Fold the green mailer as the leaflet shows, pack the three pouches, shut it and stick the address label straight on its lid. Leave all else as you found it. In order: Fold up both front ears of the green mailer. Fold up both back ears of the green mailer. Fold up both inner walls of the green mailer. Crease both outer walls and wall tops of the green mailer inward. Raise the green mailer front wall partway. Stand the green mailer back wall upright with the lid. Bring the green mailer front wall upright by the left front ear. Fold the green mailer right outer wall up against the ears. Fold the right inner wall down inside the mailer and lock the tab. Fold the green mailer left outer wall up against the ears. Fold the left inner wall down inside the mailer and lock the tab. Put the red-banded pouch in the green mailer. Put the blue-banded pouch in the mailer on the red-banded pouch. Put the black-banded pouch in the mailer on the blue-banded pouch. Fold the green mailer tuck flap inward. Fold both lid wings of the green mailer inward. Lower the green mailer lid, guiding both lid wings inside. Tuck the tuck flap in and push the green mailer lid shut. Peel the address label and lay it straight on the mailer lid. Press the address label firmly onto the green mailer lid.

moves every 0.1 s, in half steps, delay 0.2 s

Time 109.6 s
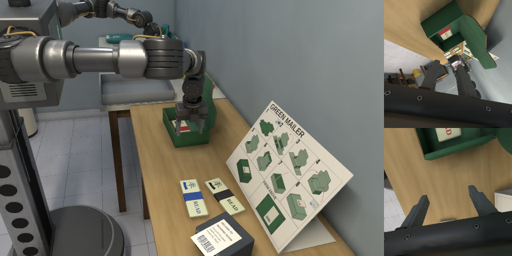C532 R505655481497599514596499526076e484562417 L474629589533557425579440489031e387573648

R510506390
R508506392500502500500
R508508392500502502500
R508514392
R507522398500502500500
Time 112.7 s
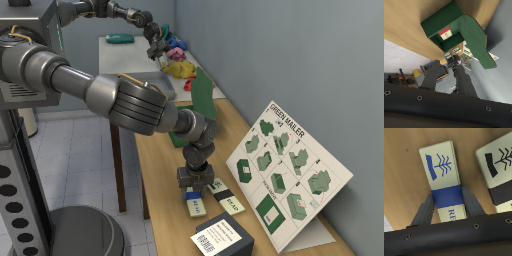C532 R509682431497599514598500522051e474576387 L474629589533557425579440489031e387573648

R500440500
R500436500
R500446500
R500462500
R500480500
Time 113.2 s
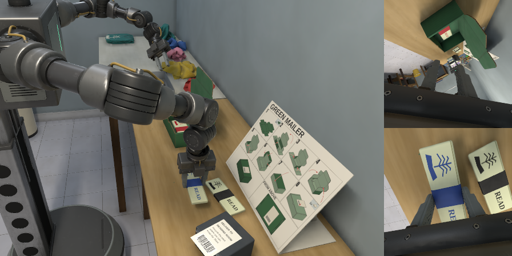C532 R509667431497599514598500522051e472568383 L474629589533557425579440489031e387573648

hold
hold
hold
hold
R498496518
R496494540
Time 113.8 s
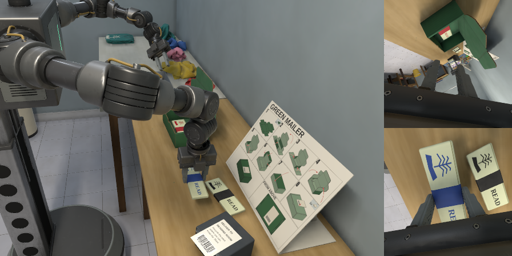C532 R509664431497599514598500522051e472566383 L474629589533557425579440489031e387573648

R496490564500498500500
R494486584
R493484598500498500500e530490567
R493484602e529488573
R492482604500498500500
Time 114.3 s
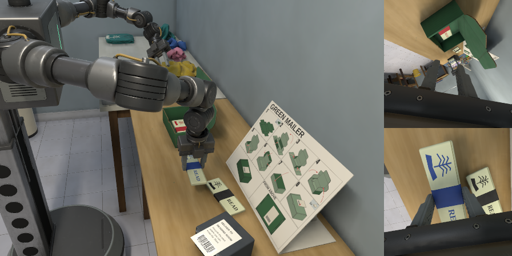C532 R508661449497599514597500523051e478565394 L474629589533557425579440489031e387573648

R492484604500496500500
R490488604
R488492603500498500500
R488492603
R488494603502498500500
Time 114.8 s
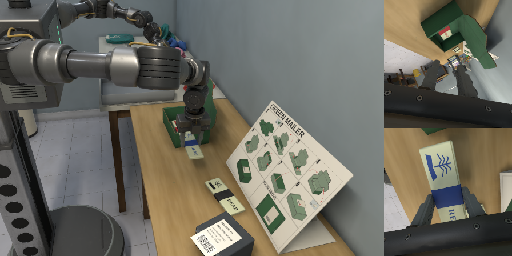C532 R505658478496599513597500525051e484564417 L474629589533557425579440489031e386574648

R488498603502496500500
R486500603
R486502603500498500500
R486502605500498500500
R486500603
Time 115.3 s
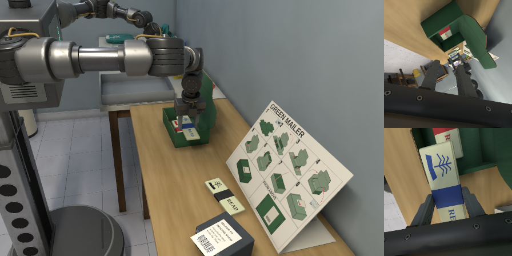C532 R502658506495599513596501528051e485566443 L474629589533557425579440489031e386574648

R487502601500498498500
R487514595500496498500
R488528587
R493552556
R498572522
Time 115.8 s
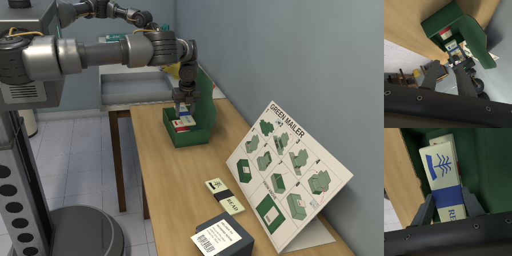C532 R498661532496599513595500530051e478570470 L474629589533557425579440489031e386574648

R502574502
R502562498
R500546498
R498534500500500500525
R500518500
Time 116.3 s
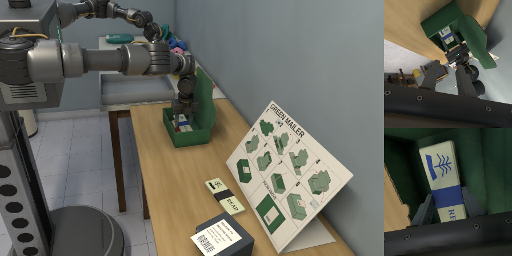C532 R498678535496599513595500530051e474583477 L474629589533557425579440489031e386574648

hold
hold
hold
hold
hold
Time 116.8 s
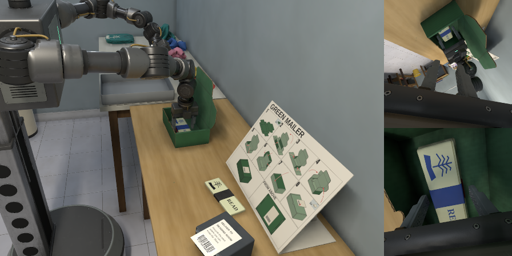C532 R498680535496599513595500530076e473584477 L474629589533557425579440489031e386574648

hold
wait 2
R500482498
R500462500
R500436500
R499418494
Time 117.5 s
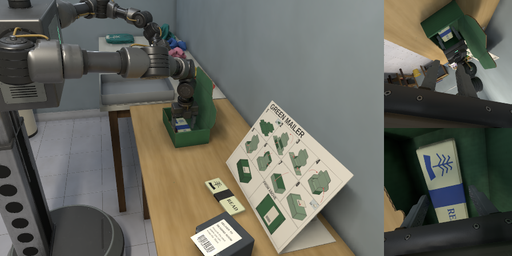C532 R498678535496599513595500530076e474582476 L474629589533557425579440489031e386574648

R503420468
R506436440500498500500
R510460415500496500500
R511482403500496502500
R510492396500496502500
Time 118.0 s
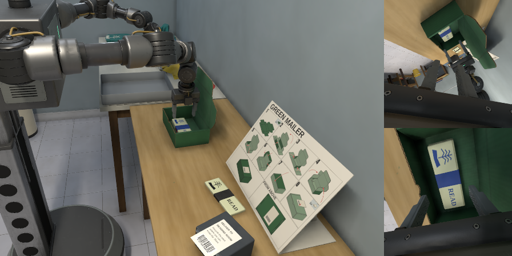C532 R499659527496599513595499531076e481568461 L473629589533557425579440490031e386574648

R510492396500496500500
R512490397500496500500
R514490397500496502500
R520494397500496502500
R528498398500496500500e496484417
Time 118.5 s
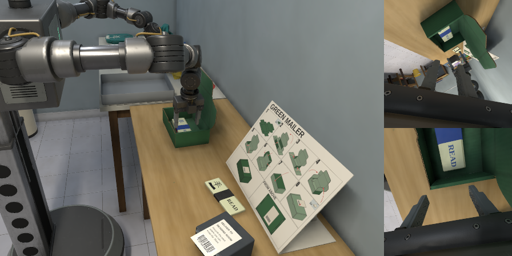C532 R502656499496599513594499534076e485564434 L474629589533557425579440489031e386574648

R537500405500494500500
R547502410
R558508417498496500500
R566510422498496500500
R569512424500496500500
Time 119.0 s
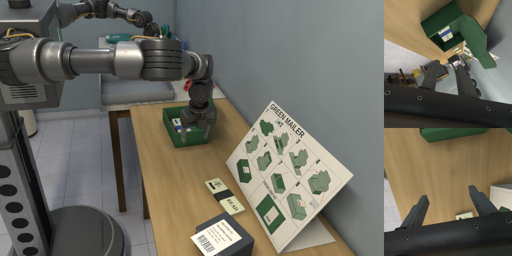C532 R512656473495599513592500538076e484562416 L474629589533557425579440489031e386574648

R569512422500496500500
R562510417500496500500
R552506412500496500500
R539506407
R529512406498496498500
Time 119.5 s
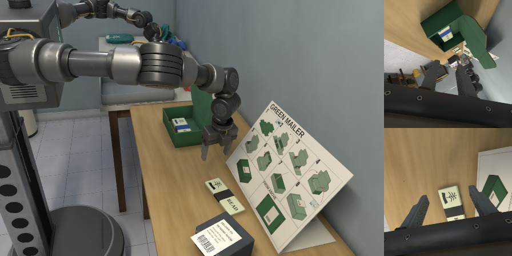C532 R530659452493599513591500542076e484564414 L474629589533557425579440489031e386574648

R517538427
R511562451
R506564476
R503548494500500500500
R500524502
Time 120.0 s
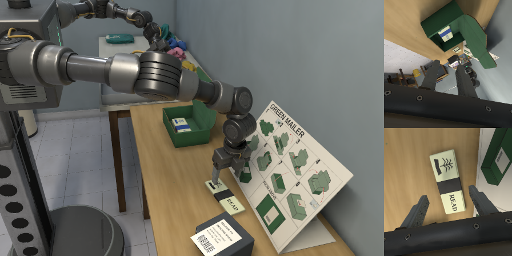C532 R536668432494599512590500544076e483573411 L474629589533557425579440489031e386574648

hold
hold
hold
R498512504
R497524508500498500500
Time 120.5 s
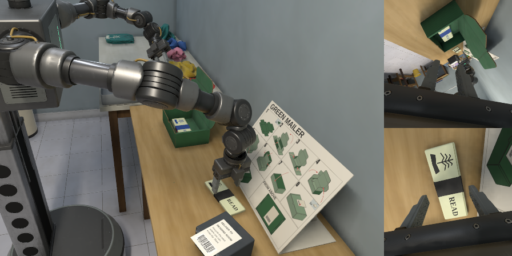C532 R536673433494599513590500544076e484575412 L474629589533557425579440489031e386574648

R497536510
R497542508
R498540504
R498530500500500500474
R500516500
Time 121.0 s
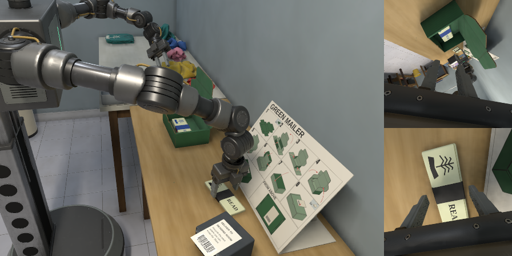C532 R535681434493599512589500545076e484582416 L474629589533557425579440489031e386574648

R500506500
R500500500
hold
R500500498
R500502498500500500495
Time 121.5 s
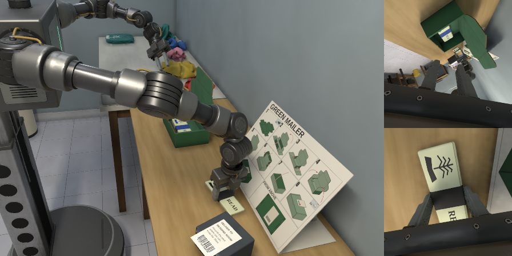C532 R535684435493599513589500545054e484584417 L474629589533557425579440489031e386574648

R500500498
R500498500
R500486500
R500474500500500500490
R500460500500500498490
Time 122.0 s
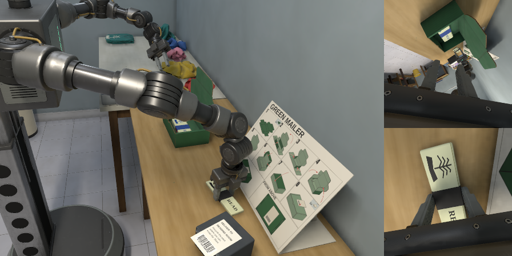C532 R535684434493599513589500545050e484583416 L474629589533557425579440489031e386574648

R498450500
R500454500500500500504
R500476500
hold
hold
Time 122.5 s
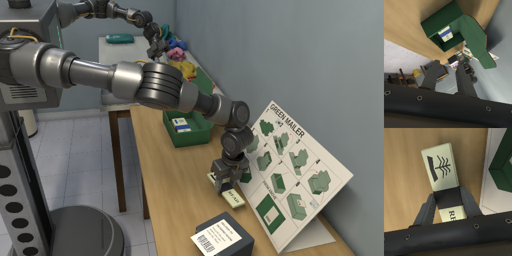C532 R535674434494599513589500545050e484575412 L473629589533557425579440489031e386574648

R502512500500500500527
R500522500
R500518500
R502508500
hold
